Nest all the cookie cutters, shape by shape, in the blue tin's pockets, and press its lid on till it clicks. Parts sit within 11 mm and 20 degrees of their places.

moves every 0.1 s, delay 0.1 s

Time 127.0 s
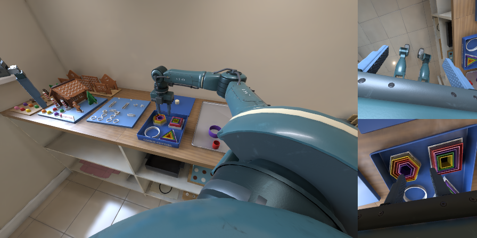C540 R481604385500600499595499470049e548548349 L404545305501600500571499570110e401503230 E454540

R503498499501500501500 B459493466
B458493466
B467494473
B483497486
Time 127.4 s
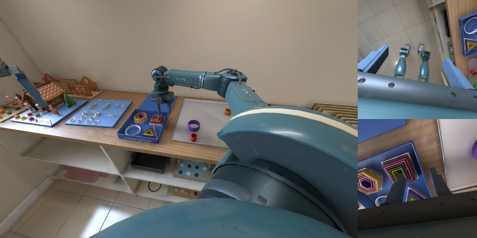C540 R481604385499600501595501470049e546548350 L404544305500600501571500570110e399503231 E454540

hold
hold
hold
R501500500
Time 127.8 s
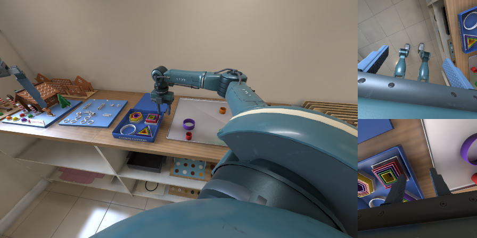C540 R481604385500600500596500470049e547548349 L404545305500600500571500570110e400503231 E454540

hold
hold
R507500494500501500490
R516500486500502500500
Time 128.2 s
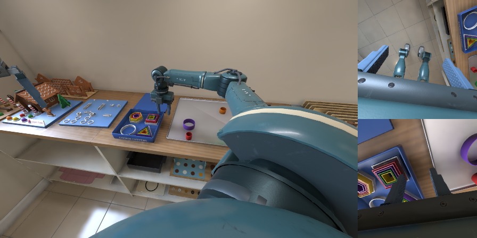C540 R482604384500600500595500470043e549548349 L404545305500600500571500570110e400503231 E454540

R524500478500503500500
R530500472499504500500
R534500469499505500500
R535500468499505499500
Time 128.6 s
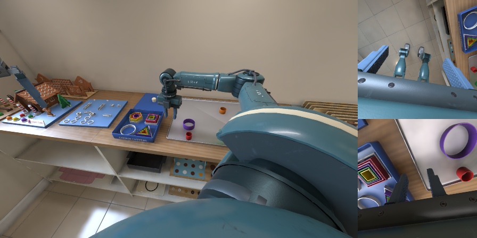C540 R494604373499600500593501464039e564547345 L404545305500600500571500570110e400503231 E454540

R535500468499505499500
R535501468499505500500
R533505470500505500500
R529510474500505500500
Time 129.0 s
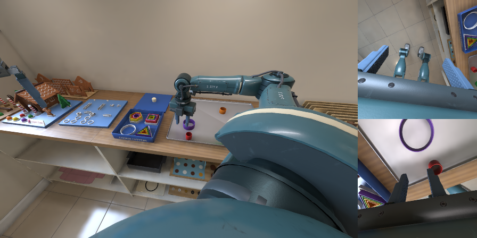C540 R509605359500600501590501457039e581545336 L404545305500600500571500570110e400503231 E454540

R518515483499504500500
R508517493
R502512499499501499500
R500504500
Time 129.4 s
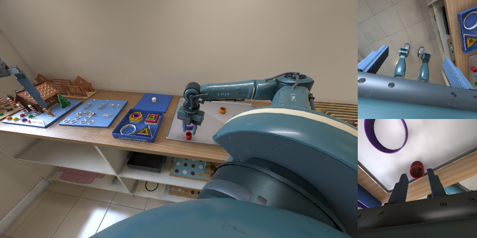C540 R514611354500600500589500454039e585545333 L404545305500600500571500570110e400503231 E454540

R500500500500500500500
hold
R500501500
R500507500
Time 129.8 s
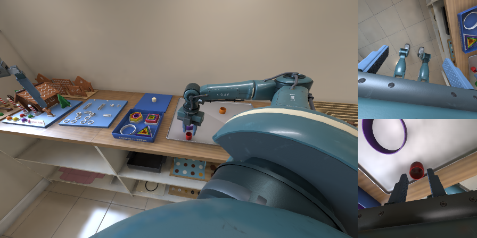C540 R514611354500600500589500454039e585545333 L404545305500600500571500570110e400503231 E454540

R500513501
R500513501
R500510500500500500489
R500505500
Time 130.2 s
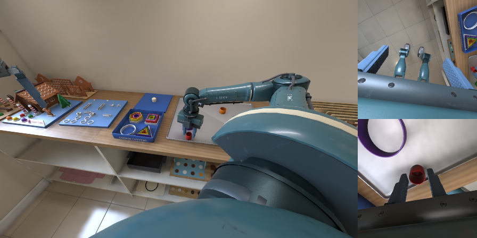C540 R514617354500600500589500454039e584546333 L404545305500600500571500570110e400503231 E454540

R499502500
hold
hold
hold
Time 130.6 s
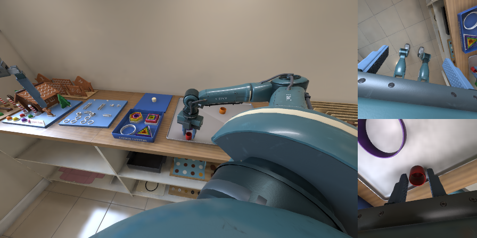C540 R514617354500600500589500454031e584546334 L404545305500600500571500570110e400503231 E454540

hold
hold
R500500500500500500495
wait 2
R500490500
R502479502
R509473508500501500500
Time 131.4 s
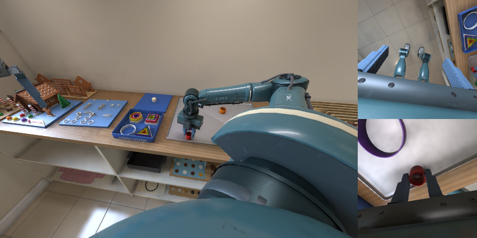C540 R514614354500600500589500454031e585545333 L404545305500600500571500570110e400503231 E454540

R518474516500503500500
R527482524500505500500
R534492529500506500500
R537498532500506500500
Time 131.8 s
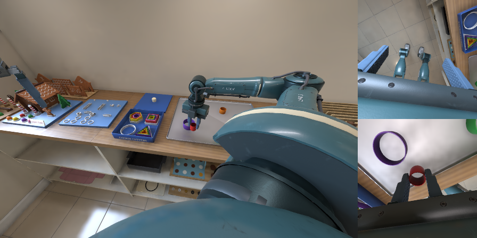C540 R524605362500600500586500449031e591542327 L404545305500600500571500570110e400503231 E454540

R537500532500506500500
R536503531501505499500
R534506530501505499500e505502496
R527508523500504500500
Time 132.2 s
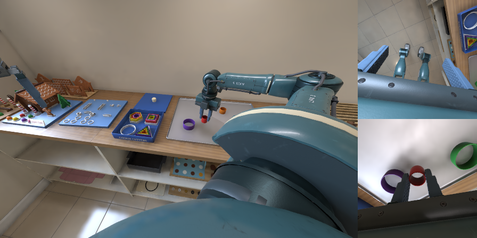C540 R540605376500600500581500442031e594542324 L404545305500600501571500570110e400503231 E454540

R518507516500503500500
R509505508
hold
hold
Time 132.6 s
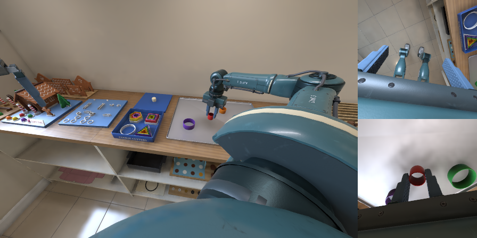C540 R547607381500600500579500439031e594541324 L404544305500600500571500570110e400503231 E454540

hold
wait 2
R500502500
R500505500
R500513499
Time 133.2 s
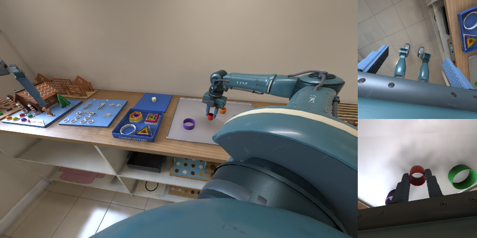C540 R547609381500600500579500439031e594541324 L404544305500600500571500570110e400503231 E454540

R500520499
R500520500
R500515500
R500509500
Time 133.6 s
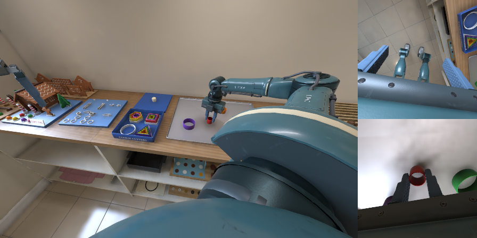C540 R547616381500600500579500439031e593542325 L404544305500600500571500570110e400503231 E454540

hold
hold
hold
R500502500500500500510
R500502500500500500508
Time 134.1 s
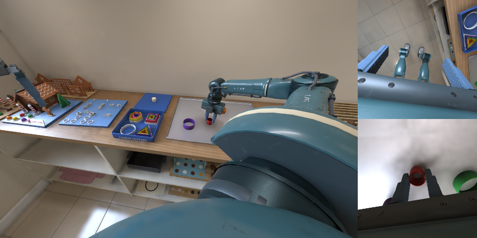C540 R547616381500600500579500439032e593542326 L404544305500600501571500570110e400503231 E454540

hold
hold
R500493501
R501483502
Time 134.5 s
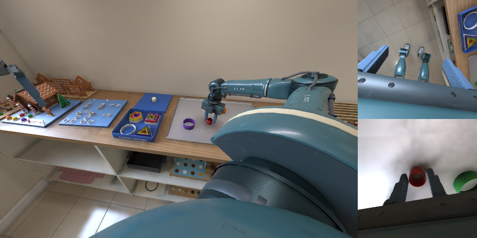C540 R547616381500600500579500439039e593542325 L404544305500600500571500570110e400503231 E454540

R509478509500503500500
R522481522500508500500
R532488532500511500509
R535495536500513500500
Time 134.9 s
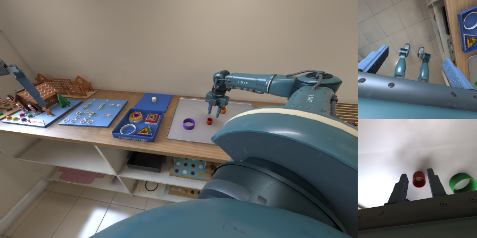C540 R555608390500600500572500431041e593542326 L404544305500600500571500570110e400503231 E454540

R536500537500514499500
R535503536501514499500
R530505531501512500500
R523507523501508500500e485504513
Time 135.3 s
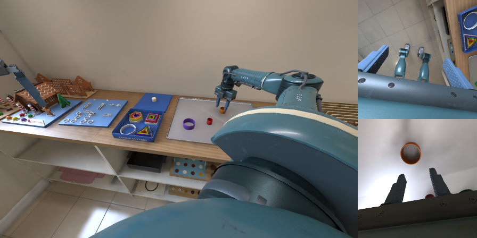C540 R571609404499600500557500418048e586544332 L404544305500600501571500570110e400503231 E454540

R514506514501505499500e489501509
R506503506e495500504
Re500501501
hold
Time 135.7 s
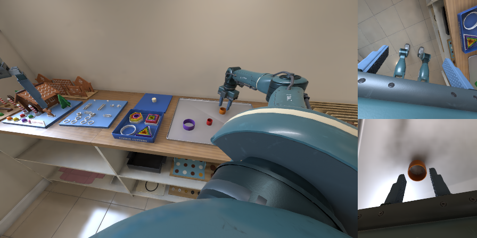C540 R575611408500600500553500415048e583546334 L404545305500600500571500570110e400503231 E454540

hold
R500507500
R499514500
R499514500
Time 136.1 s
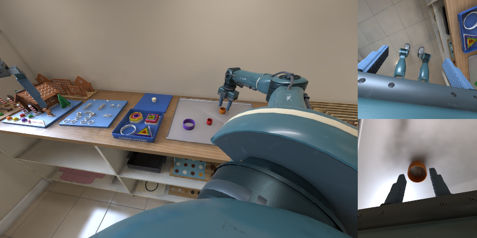C540 R574614408500600500553500415048e583546334 L404545305500600500571500570110e400503231 E454540

R500510500499500500489
R500505500
R500503500
hold
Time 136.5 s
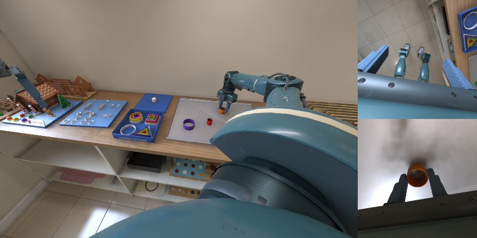C540 R574617408500600500553500415040e582547335 L404545305500600501571500570110e400503231 E454540

hold
R500502500500500500495
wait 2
R500492500
R499483499500499500500
R493475493500497500500
R486473486500495500500
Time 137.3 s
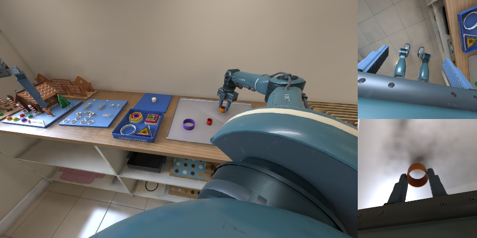C540 R574612407500600500554500416040e584545333 L404545305500600500571500570110e400503231 E454540

R478481478500492500500
R471491471500490500500
R469497468500488500500
R468500467499488501500
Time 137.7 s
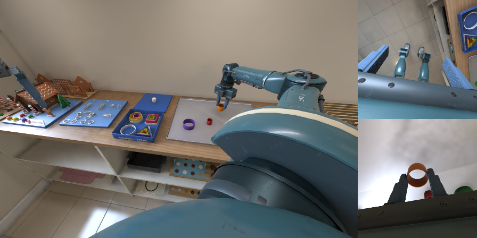C540 R563605397501600501565500424040e591542327 L404545305500600500571500570110e400503231 E454540

R469503468499488501500
R471506470499489501500
R478507477499492500500
R485506484499495500500
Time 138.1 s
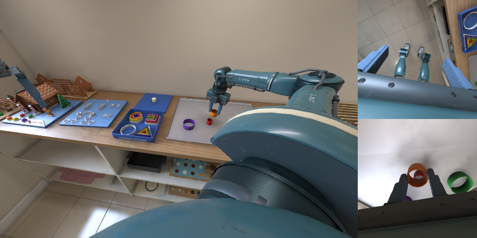C540 R550606384500600500577500436040e594540324 L404545305500600500571500570110e400503231 E454540

R491504492
hold
hold
hold
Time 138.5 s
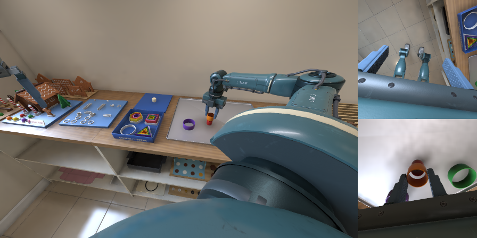C540 R547608381500600500579500438040e594540324 L404545305500600500571500570110e400503231 E454540

R500502500
R501506500
R501513500
R500520499
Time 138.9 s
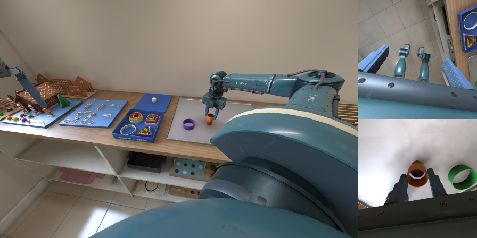C540 R547611381500600500579500438040e593541325 L404545305500600500571500570110e400503231 E454540

R500520499
R500515500
R500508500
hold
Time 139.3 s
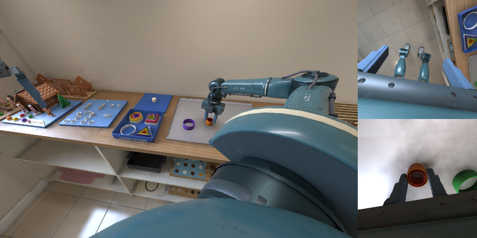C540 R547617381500600500579500438040e592541326 L404545305500600501571500570110e400503231 E454540

hold
hold
R500502500500500500510
R500502500500499500508
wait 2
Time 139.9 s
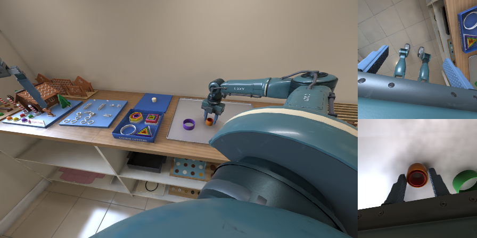C540 R547617381500600500579500439048e592541326 L404545305500600500571500570110e400503231 E454540

R501494500
R501484500
R511479499500502500500
R528481498500504500500e516494482
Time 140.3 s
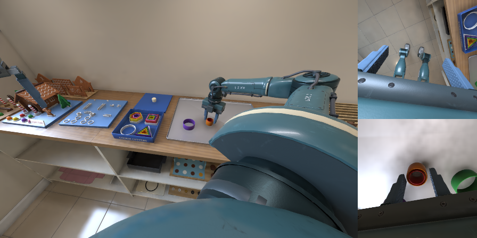C540 R548613381500600500579500439048e594540324 L404545305500600500571500570110e400503231 E454540

R541486496500506501509e520494475
R547493495500509500500
R549498496500510500500
R548500495500509500500
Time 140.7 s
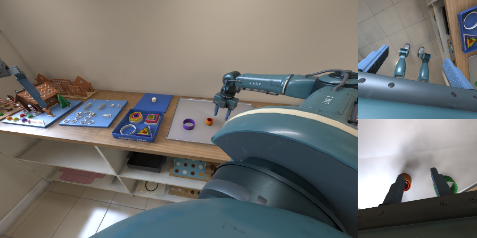C540 R566608379500600500572500430057e601537313 L404545305500600500571500570110e400503231 E454540

R549500495500509499500
R549500496500509500500
R548502496500508500500e508499484
R547505496500508499500
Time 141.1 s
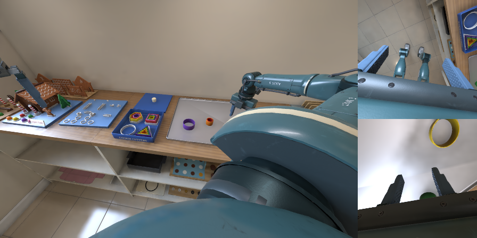C540 R588608376499600500561500421057e606534305 L404545305500600500571500570110e400503231 E454540

R539507496500507499500
R529508497500505500500
R518506498500503500500
hold
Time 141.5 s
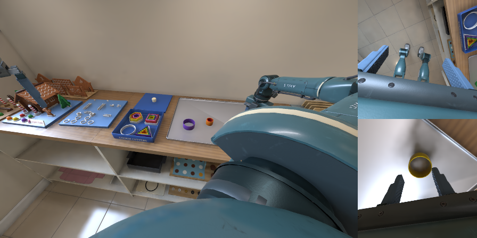C540 R603611374500600500554500416057e607534303 L404545305500600500571500570110e400503231 E454540

R501500500
hold
R500500500
R500504500
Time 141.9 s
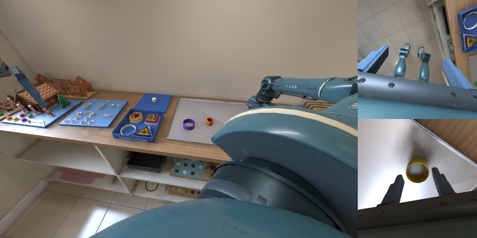C540 R604611374500600500554500416057e607534303 L404545305500600500571500570110e400503231 E454540

R500510500
R500513500
R500512500
R500507500500500500489
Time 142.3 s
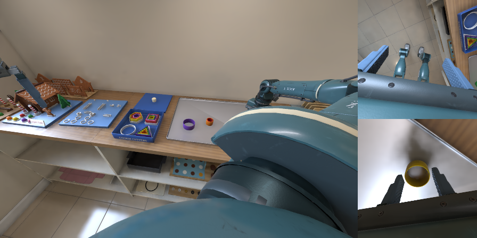C540 R604616374500600500554500416057e606535304 L404545305500600500571500570110e400503231 E454540

R499504500
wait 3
R500501500500500500495
hold
hold
R499490500
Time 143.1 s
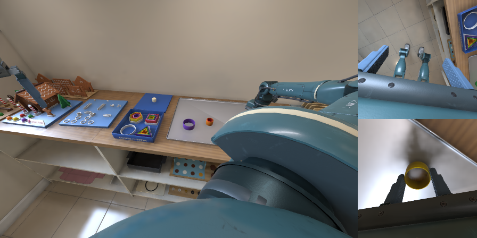C540 R604617374500600500554500416049e606535304 L404545305500600500571500570110e400503231 E454540

R497479501e503499493
R486473502500498500500
R473473503500496500500
R461481503499493500500
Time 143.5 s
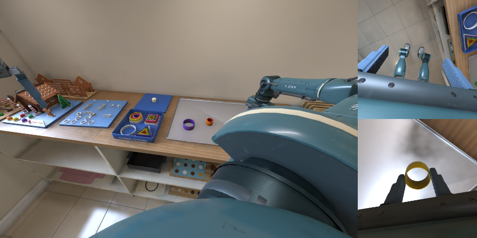C540 R599608375500600500555500417049e607534303 L404545305500600501571500570110e400503231 E454540

R452492505500491500500
R448498505500491500500
R448500505500491500500
R448500505500491501500
